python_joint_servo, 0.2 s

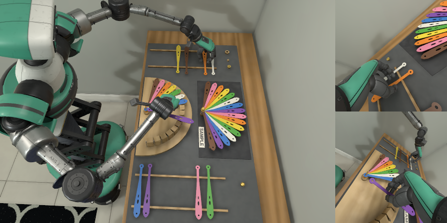R joints 94 43 -77 98 102 -66 -27, 519 -51 910, -1 -1 -100, 19 98 -2, 7, tips 15 33 125, 24 55 125, 7 55 126, -10 41 61, -22 40 55. L joints 98 48 -90 68 76 -51 21, 708 307 857, 0 -1 -100, -100 7 0, 20, tips 15 -29 125, 23 -64 126, 6 -64 126, -10 -40 66, -21 -39 59. Torso joints 177. Base. Camera 557 -574 1768, -3 52 -85, 100 4 -1
right.servo_j([1.644, 0.755, -1.346, 1.717, 1.772, -1.146, -0.474])
right.gripper.move(0.007)
right.move_thumb(0.015, 0.033, 0.125)
right.move_index(0.024, 0.055, 0.125)
right.move_middle(0.007, 0.055, 0.126)
right.move_ring(-0.010, 0.041, 0.061)
right.move_little(-0.022, 0.040, 0.055)
left.servo_j([1.713, 0.834, -1.566, 1.191, 1.331, -0.894, 0.371])
left.gripper.move(0.020)
left.move_thumb(0.015, -0.029, 0.125)
left.move_index(0.023, -0.064, 0.126)
left.move_middle(0.006, -0.064, 0.126)
left.move_ring(-0.010, -0.040, 0.066)
left.move_little(-0.021, -0.039, 0.059)
torso.move(0.177)
base.move(0.000, 0.000, 0.000)

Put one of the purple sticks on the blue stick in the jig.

right.servo_j([1.639, 0.614, -1.337, 1.638, 1.841, -1.209, -0.642])
right.gripper.move(0.000)
right.move_thumb(0.015, 0.042, 0.123)
right.move_index(0.024, 0.053, 0.125)
right.move_middle(0.006, 0.051, 0.124)
right.move_little(-0.021, 0.040, 0.055)
left.servo_j([1.700, 0.816, -1.576, 1.155, 1.306, -0.875, 0.399])
left.move_little(-0.021, -0.039, 0.060)
